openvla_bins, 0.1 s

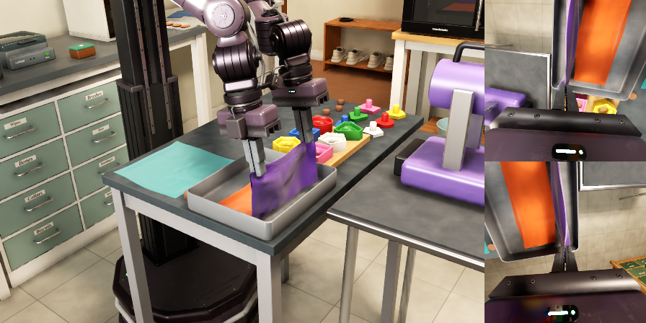R 30 13 959, 20 92 34, 76 7 -64, 2. L 137 -53 1080, 20 92 33, -76 -7 64, 2. Base. Camera 570, -5 -89 -45

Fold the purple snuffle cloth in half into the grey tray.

126 130 131 126 129 126 0 126 130 132 125 130 125 0 128 128 128
